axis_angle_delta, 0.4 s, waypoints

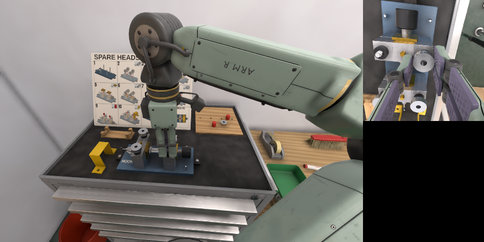R 495 59 1072, 0 0 -100, -100 -9 0, 28. Base. Camera 242 6 1348, 79 5 -61, 7 -100 0

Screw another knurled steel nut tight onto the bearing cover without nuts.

position: 0.0 0.0 -0.1; rotation: 0.02 0.00 -1.00 2.4; gripper: 1.8
base: 0.0 0.0 0.0
